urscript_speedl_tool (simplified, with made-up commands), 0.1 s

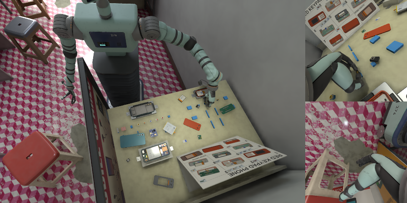R -701 1291 584, -48 27 -83, 50 87 -1, 81, tips 13 -10 103, 18 89 104, 3 90 105. L 412 925 424, -13 99 -4, -29 0 96, 5, tips 14 -26 90, 15 -50 91, 5 -37 55. Base. Camera 1759, 5 91 42, 100 -6 0

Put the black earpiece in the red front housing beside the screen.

right: speedl(in_tool([0.000, 0.000, 0.000, 0.00, 0.00, 0.00]), a=5)
right: rq_move(0)
right: set_thumb([0.000, 0.000, 0.000])
right: set_index([0.000, 0.000, 0.000])
right: set_middle([0.000, 0.000, 0.000])
left: speedl(in_tool([-0.047, 0.066, -0.102, 0.00, 0.00, 0.00]), a=5)
left: rq_move(250)
left: set_thumb([0.000, 0.000, 0.000])
left: set_index([0.000, 0.000, 0.000])
left: set_middle([0.000, 0.000, 0.000])
set_base([0.000, 0.000, 0.00])
